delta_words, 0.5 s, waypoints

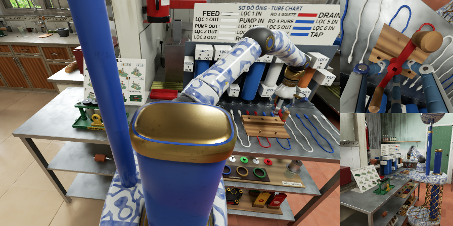R 551 517 726, 0 100 1, -99 0 12, 25, tips 0 -25 146, 17 10 146, -15 9 145. Base. Camera 649, 0 59 80, 100 0 0

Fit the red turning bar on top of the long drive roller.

R left 130 up 70 away 10 ccw 11 close 15t500515493i484487490m513491493 B500500500
